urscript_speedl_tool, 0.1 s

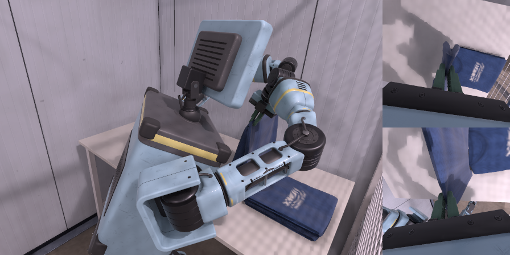R 264 364 887, -27 91 30, 70 40 -59, 7. L 401 365 1046, -5 98 18, 74 16 -65, 8. Base. Camera 1560, 1 41 91, 100 -2 0

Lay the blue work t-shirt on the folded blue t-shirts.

speedl(in_tool([-0.003, 0.095, 0.030, -0.06, 0.00, 0.02]), a=5) # right
rq_move(239) # right
speedl(in_tool([-0.007, 0.081, 0.052, -0.06, 0.01, -0.01]), a=5) # left
rq_move(241) # left
set_base([0.000, 0.000, 0.00])
